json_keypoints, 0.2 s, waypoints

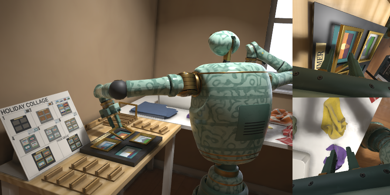R 322 -370 306, -1 1 -100, -96 29 1, 26. L 364 483 64, -36 -33 -87, -64 -59 49, 35. Base. Camera -1041 946 605, 89 -40 -24, -40 -92 6
{"right": {"points": [322.8, -370.6, 425.6, 343.5, -376.6, 305.4, 299.7, -363.3, 305.8]}, "left": {"points": [408.0, 522.7, 168.7, 346.8, 466.7, 77.7, 382.1, 498.9, 50.7]}, "base": [0.0, 0.0, 0.000]}

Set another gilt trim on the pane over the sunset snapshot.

{"right": {"points": [322.6, -370.9, 425.6, 343.3, -376.9, 305.3, 299.6, -363.6, 305.8]}, "left": {"points": [401.0, 515.8, 157.4, 345.8, 465.4, 59.6, 382.5, 499.0, 36.9]}, "base": [0.0, -0.1, 0.000]}
